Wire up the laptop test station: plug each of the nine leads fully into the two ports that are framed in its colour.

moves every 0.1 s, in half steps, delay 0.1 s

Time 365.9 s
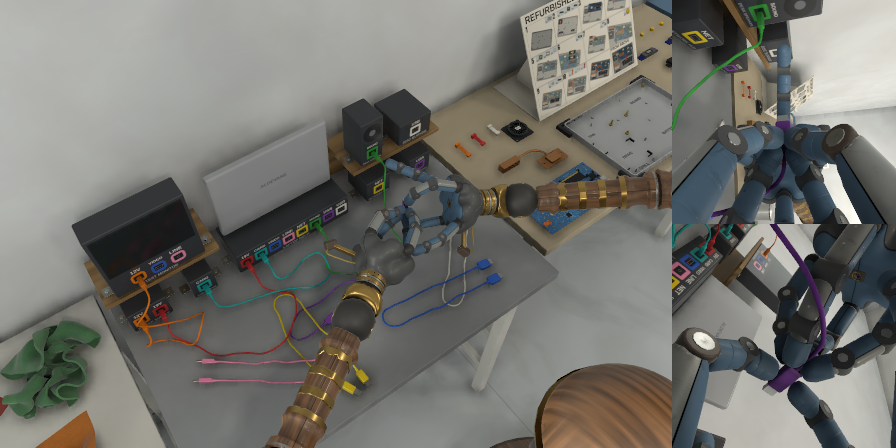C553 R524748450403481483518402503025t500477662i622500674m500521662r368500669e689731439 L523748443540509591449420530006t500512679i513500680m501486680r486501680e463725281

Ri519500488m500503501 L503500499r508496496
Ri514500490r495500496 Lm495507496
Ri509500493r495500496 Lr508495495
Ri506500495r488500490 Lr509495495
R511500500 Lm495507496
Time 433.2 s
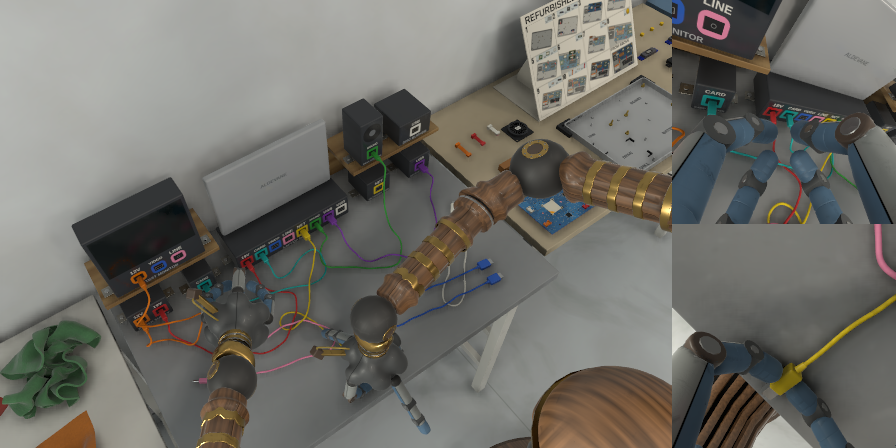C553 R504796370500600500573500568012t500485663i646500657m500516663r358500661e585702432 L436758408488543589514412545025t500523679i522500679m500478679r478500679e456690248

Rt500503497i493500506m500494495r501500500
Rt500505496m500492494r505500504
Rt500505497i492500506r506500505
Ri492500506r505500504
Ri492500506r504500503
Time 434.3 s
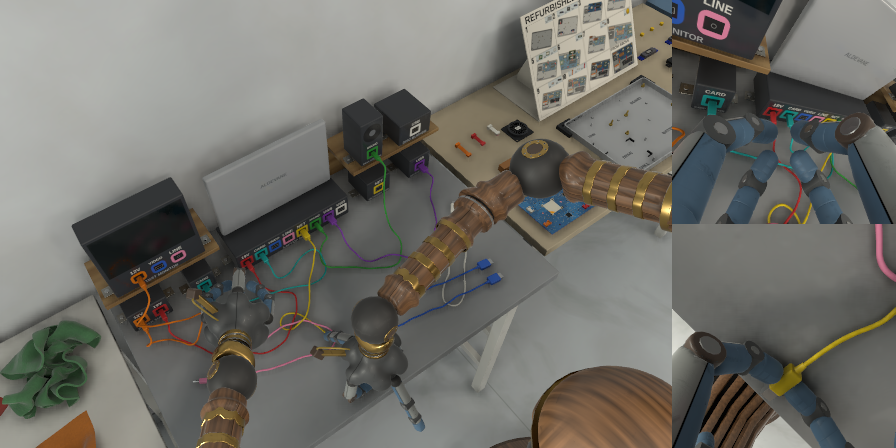C553 R504796370499600501573500568010t500485662i639500664m500515661r371500671e585702432 L436758408488543589514412545025t500523679i522500679m500478679r478500679e456690248

R504480500i492500506
R503476499i492500505r501500500
R501468498i492500505
R503460499
R502456501i493500504
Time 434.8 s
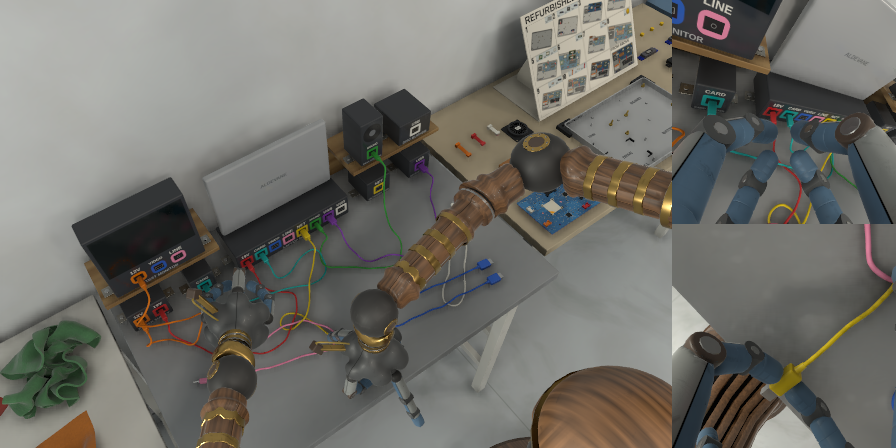C553 R504789370500600500573500568010t500485662i626500672m500515661r376500674e585699433 L436758408488543589514412545025t500523679i522500679m500478679r478500679e456691248

R502456501
R503464499
R503476499
R503488499
hold
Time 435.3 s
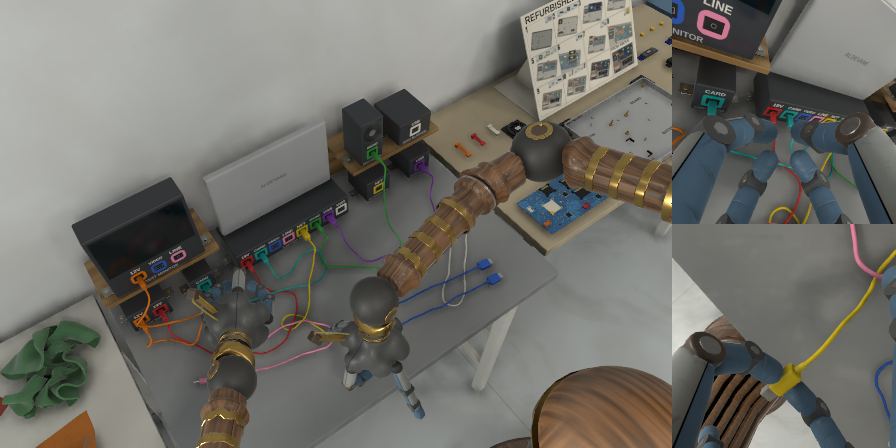C553 R504780370500600500573500568010t500485662i621500675m500515661r378500675e584694435 L436758408488543589514412545025t500523679i522500679m500478679r478500679e456691248

hold
R512492517500498500500t500506496i499500500m500491494r493500496
R521482536500494500500t500509494m500486490
R523476552500482500500t500510493i499500500m500485489
R520472557500470500500i497500501
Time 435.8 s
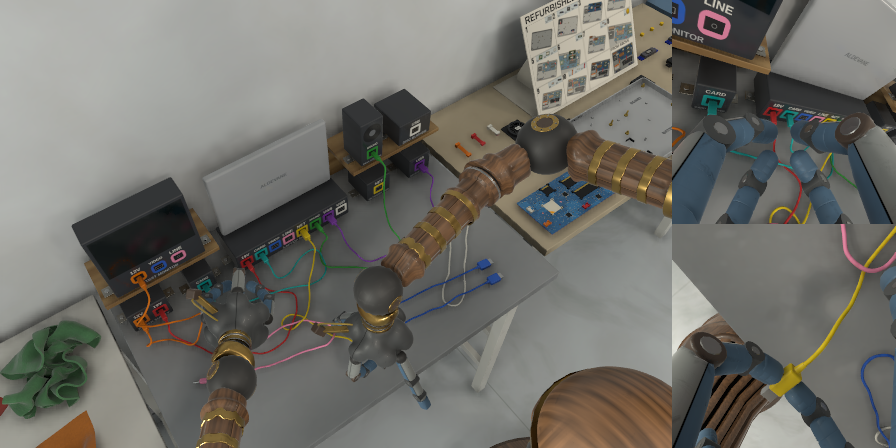C553 R507778376500600500570500571009t500486661i619500676m500515661r373500673e587692438 L436758408488543589514412545025t500523679i522500679m500478679r478500679e456690248

R516470558500460500500i496500501
R513472554500452500500m500484488
R512474551500448500500e525480522
R511476549501448498500
R508476550501450498500
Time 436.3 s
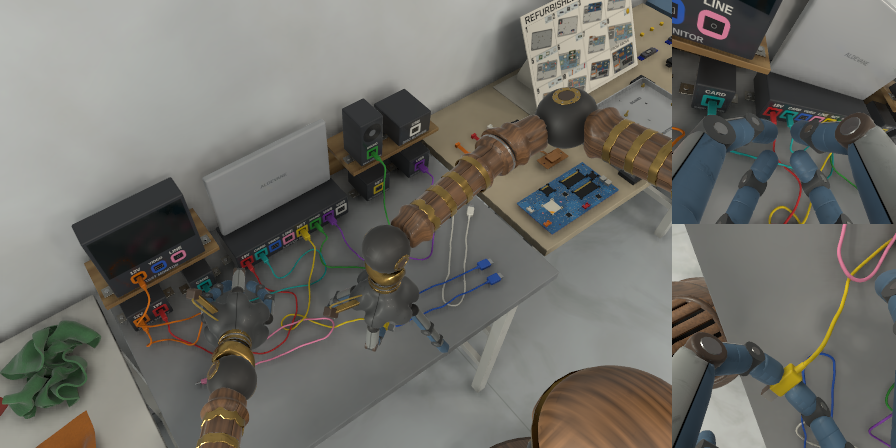C553 R510770391500600500534500594009t500486661i615500677m500515661r372500672e596685447 L436758408488543589514412545025t500523679i522500679m500478679r478500679e456691248

R506474551500450500500
R506476549500450500500
R505476548504450500500
R505476546509450500500
R504478544513450501500
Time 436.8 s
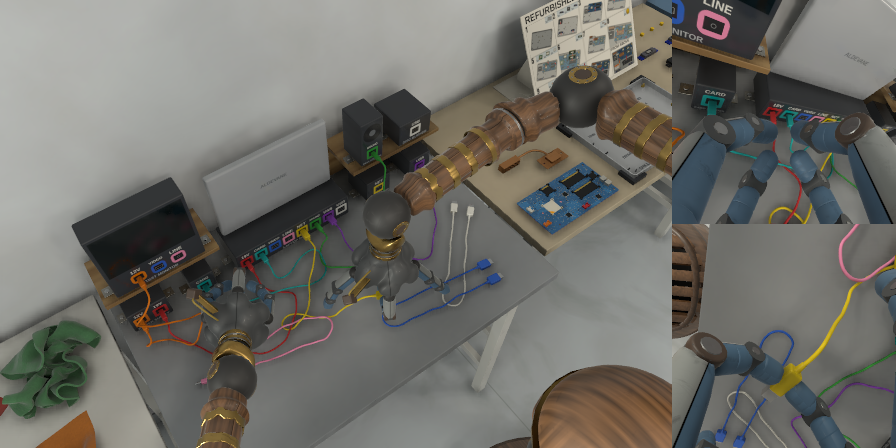C553 R511764405500600502485498599009t500486661i615500677m500515661r372500672e602677452 L436758408488543589514412545025t500523679i522500679m500478679r478500679e456690248

R506480540517452506500
R506480540520454509500 L507498499
R507484538521454512500e523478512 L518498504502500495500
R506486536522456514500 L531500509507500485500
R507486534523456517500 L541502512513498475500
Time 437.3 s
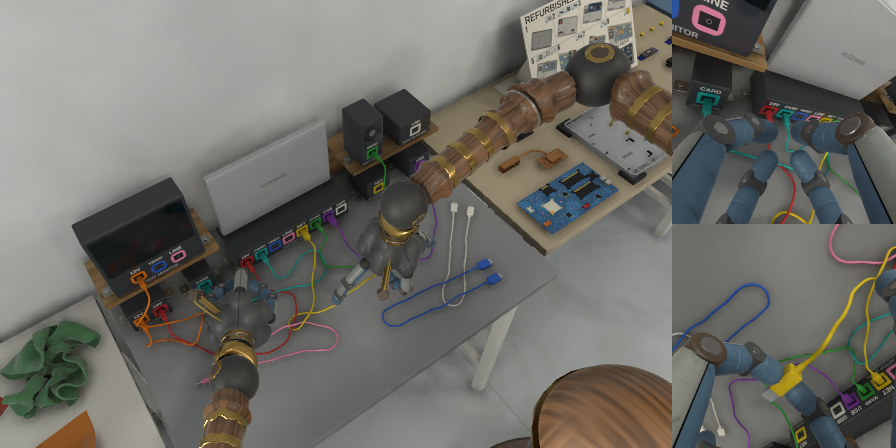C553 R511759417488598517444479580009t500486661i615500677m500515661r372500672e607668456 L438758409490542590511410543025t500523679i522500679m500478679r478500679e456691248

R507488534520456518500 L549502513517498468500
R507488534517456521500 L558502517520500461500
R508490532516456523500 L567504521520500456500
R508492532513456524500 L573504524520500456500
R508494530512454523500 L577502524519502458500
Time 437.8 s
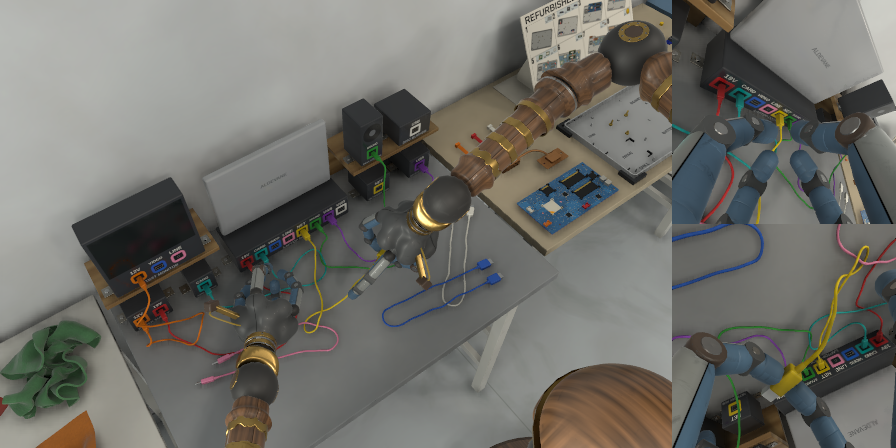C553 R511756427460589523423454544009t500486661i615500677m500515661r372500672e622663462 L454759414501528596477407527025t500523679i522500679m500478679r478500679e461704248

R507496527511454525500 L581502525519504458500
R506496527507456527500e594522516 L583504526517504457500e515552526
R506498525505456528500 L583504526517506457500e510546531
R506500525502454529500 L581502525517508457500e511542534
R506500527499456530500 L583502526517508457500e511538540
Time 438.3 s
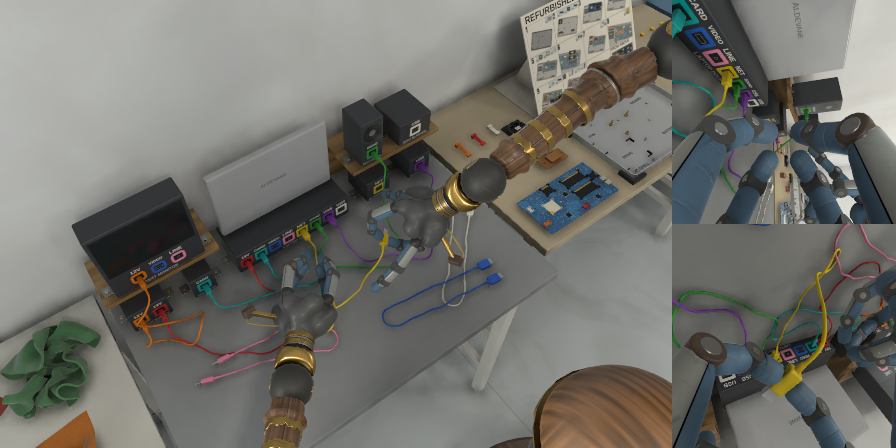C553 R511755433433574507426433505009t500486661i615500677m500515661r372500672e645665467 L476760422513508599441420514025t500523679i522500679m500478679r478500679e467720252

R504502526498458534500 L583502526514508458500e512538542
R503504523494462537500 L581500525510508467500
R503506523490470542500 L577496524508506477500
R502510521490482542500 L564494518506504487500
R501512513489492539500 L551494514
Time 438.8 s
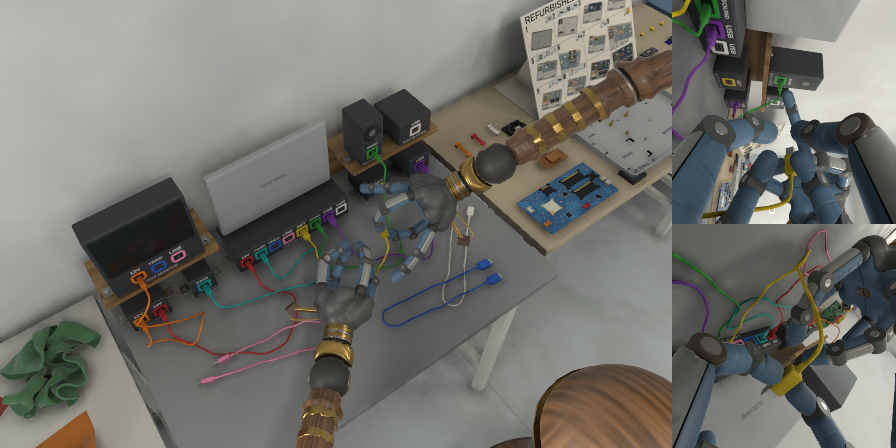C553 R511756439415548478454412486009t500486661i615500677m500515661r372500672e660669467 L498760429519492598420441510025t500523679i522500679m500478679r478500679e473733261

R491510505491498529500 L538492513502508501500
R485510500495500520500 L530492511501514503500
R487506499498500510500 L525494509502510501500
L524496506e494498519
L521496503e501504512
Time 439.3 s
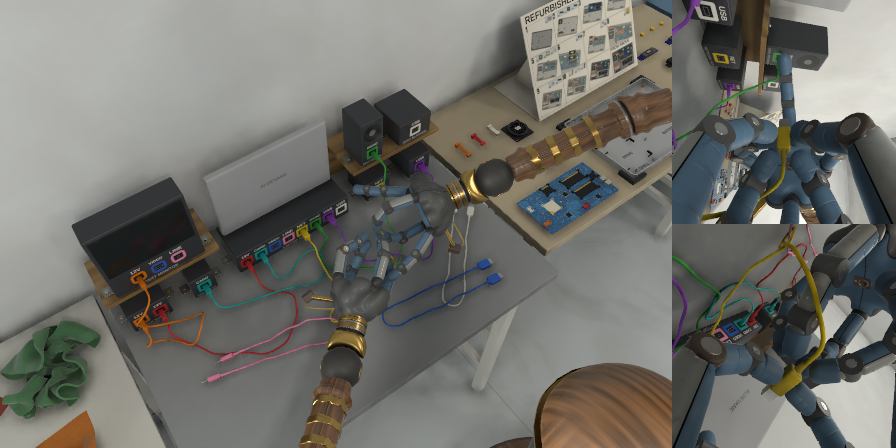C553 R508758440408529473473404490009t500486661i615500677m500515661r372500672e666690464 L507758433525490596421441515025t500523679i522500679m500478679r478500679e472733267

L515494500e503506508
L508496501e502504505
Lm500499500e499500506
hold
hold
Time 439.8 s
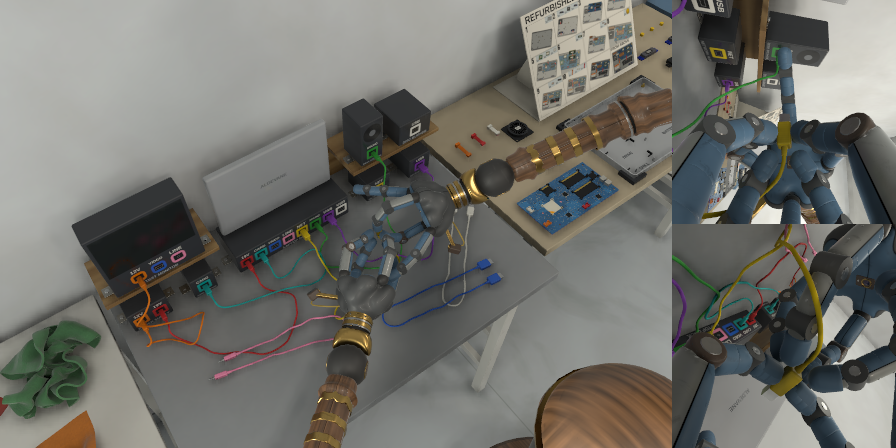C553 R508757440408529473473404490009t500486661i615500677m501515661r372500672e666690464 L509758434525490596421441515025t500523679i522500679m500479679r478500679e472734268

hold
Rm498484488r499500499 L503498497
Lm500498500
L502500496
hold
Lm500498501
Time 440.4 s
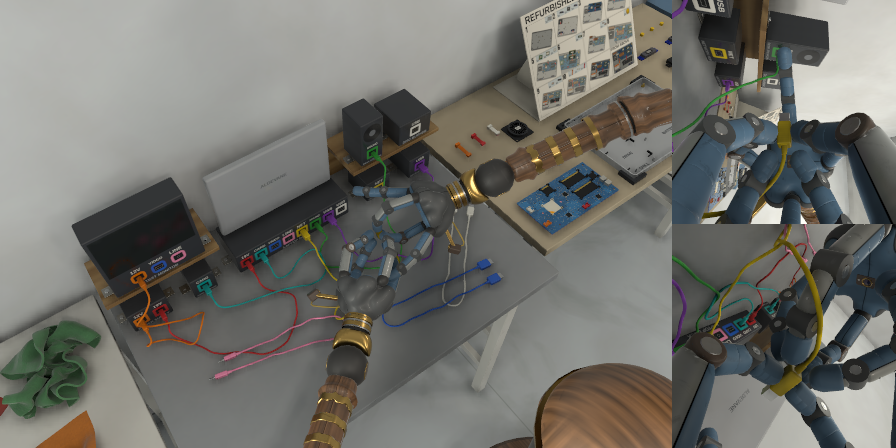C553 R508757440408529473473404490009t500486661i615500677m500514661r375500674e666690464 L509758433525490596421441515025t500523679i522500679m500478678r478500679e472734267

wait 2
L503498499502502496500m499498501
L503500499503502493500
L500500500506502492500m499498501
L500500500506502492500
hold
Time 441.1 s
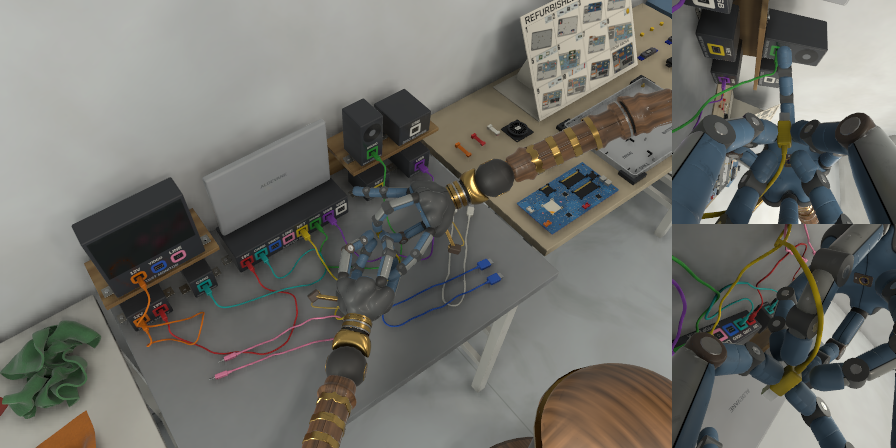C553 R508757440408529473473404490009t500486661i615500677m500514661r376500674e666690464 L509758433526487596418444515026t500523679i522500679m500478679r478500679e471734269

L503498499501500498500
hold
Lt500494500i494500500m500505500r505500500
Lt500489500i490500500m500511500r510500500
Lt500495498i493500497m500507497r507500497
